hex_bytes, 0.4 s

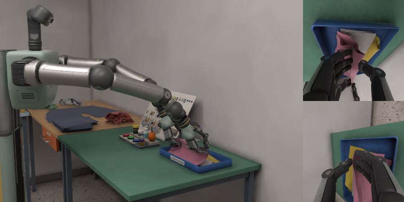R 244 474 1525, 61 78 13, -65 59 -47, 0, tips 0 -10 145, 23 12 147, 0 7 144, -23 12 147. L 139 493 1680, 44 88 -20, 79 -27 55, 1, tips 0 10 144, 23 -12 146, 0 -8 144, -23 -12 147. Base. Camera 566, 0 17 99, 100 0 0

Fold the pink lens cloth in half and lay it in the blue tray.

7E97D68A28308037E8FFF80080080080080080080080080080080080081983884D7FF7EC81DFFF800800800800800800800800800800800800800800800
